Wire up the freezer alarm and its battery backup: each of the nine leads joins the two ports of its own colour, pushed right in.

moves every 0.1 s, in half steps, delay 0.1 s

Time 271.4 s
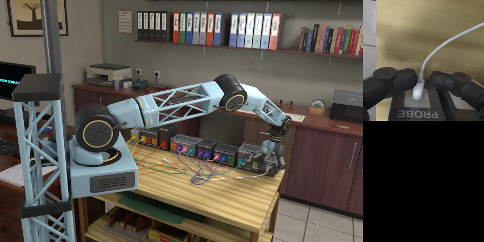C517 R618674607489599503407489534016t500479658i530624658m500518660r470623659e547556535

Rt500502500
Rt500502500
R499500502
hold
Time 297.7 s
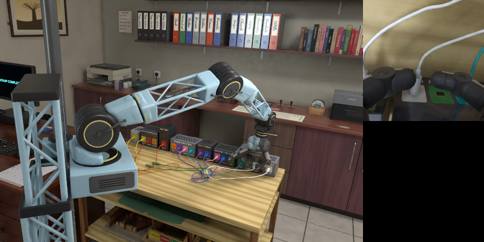C517 R601670616490599503406489534019t500478658i530624657m500520660r470625657e542542538

R453450496500484500500
R429458505498474501500
R409470510498468499500
R399484517499464498500
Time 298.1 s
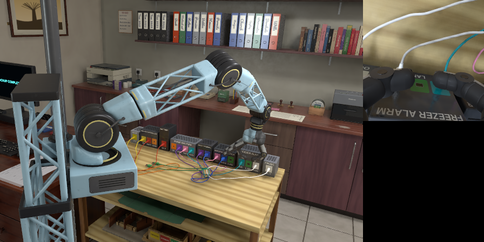C517 R590661616490599501403490520021t500477658i530624657m500521660r470625657e538529536

R395492518499462498500
R397498518499462498500
R396500520499464498500
R394498521500464500500
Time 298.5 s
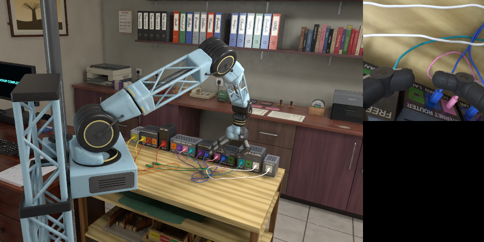C517 R569660620492600499400492494021t500477658i530624657m500521660r470625657e531520538

R394500521500462500500
R396500520499462498500
R394500521499464498500
R396498520499464498500
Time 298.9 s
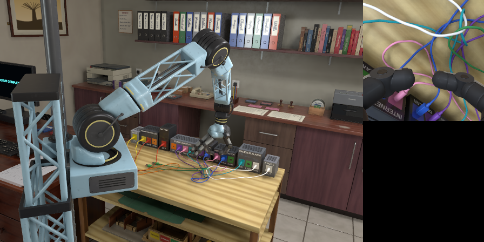C517 R547660624495600497406494467021t500477658i530624657m500521660r470625657e525514543

R395500518500462500500
R398500520502462499500
R396500520502462499500
R395500518502464499500
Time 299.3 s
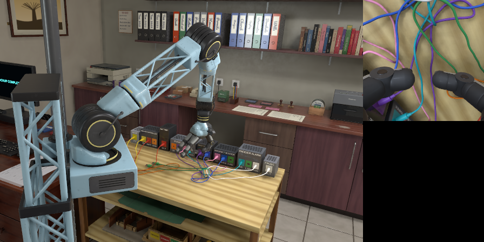C517 R525660628497600497418496443021t500477658i530624657m500521660r470625657e518510548

R396500520502464499500
R394500521502462499500
R394500521501462498500
R395506518502464499500
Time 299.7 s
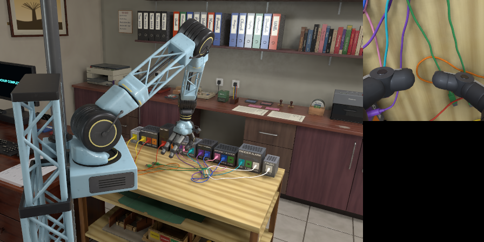C517 R503660632499600498436497423021t500477658i530624657m500521660r470625657e511507555

R399510517502464499500
R409520515502466499500
R421526515502470499500
R437532511500476500500
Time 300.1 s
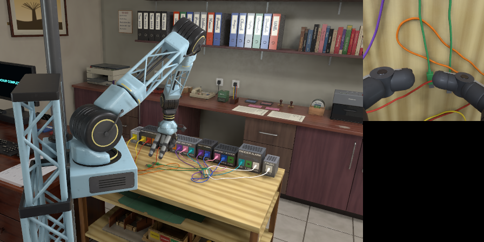C517 R483663636500600499457499410021t500477658i530624657m500521660r470625657e504508563

R453534509500480500500
R468532505502486501500
R480528503502490501500
R492516500
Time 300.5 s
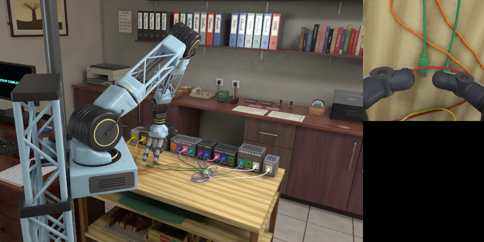C517 R474670637500600500470500405021t500477658i530624657m500521660r470625657e502513569

hold
hold
hold
R500500500
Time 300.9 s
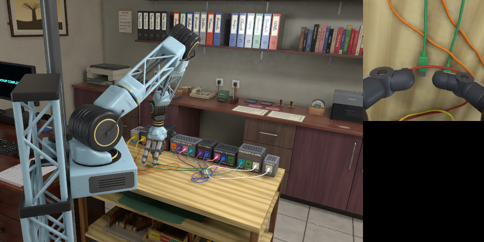C517 R474671638500600500471500404021t500477658i530624657m500521660r470625657e502513569

hold
R502500499
hold
hold
hold
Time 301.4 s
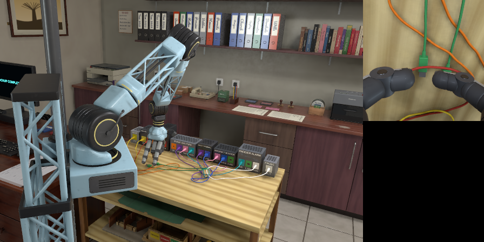C517 R474671638500600500471500404021t500477658i530624657m500521660r470625657e502513569

R505514496t500502500m500499500
R512532497500502500500t500501500
R514546496t500503499i500497503m500495498r500498502
R512550497500502500500t500502500i500501500m500498500r500499500
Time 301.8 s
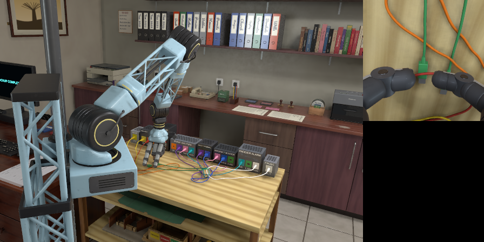C517 R476677637500600500470500405018t500478658i530624657m500519660r470625657e503517571

R507546496t500502499i500500501m500498499
R503540497t500504498i500494505m500494498r500497503
R502528499t500499500i500499500m500500501r500503497
R502520499t500502499i500500499m500497499r500503497
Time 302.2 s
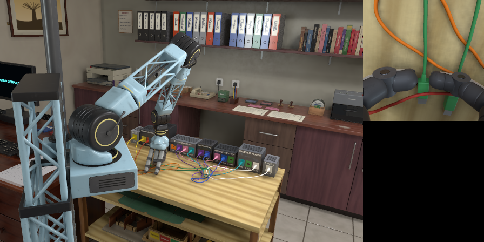C517 R477684637500600499470499405011t500481657i530618663m500515658r470622660e504522574

R501514498t500499501i500504497m500503502r500503497
Ri500505496r500502498
Rt500499502i500505496m500503502
Ri500504496
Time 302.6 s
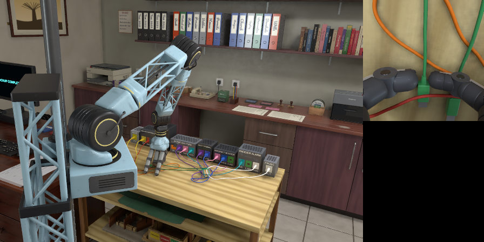C517 R477685637500600499469499405012t500481656i530622660m500516659r470625656e504523575

Ri500504496
Rt500503502i500503497m500498502r500500501
Rt500504501i500503497m500497501
Rt500504501
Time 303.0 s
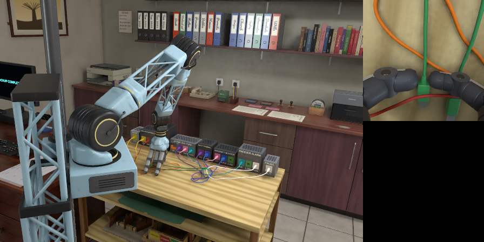C517 R477685637500600499470499405009t500483657i530622660m500515659r470626656e504522575

Rt500504501m500496501
Rm500496501
Rt500503501
Rt500499500m500498499
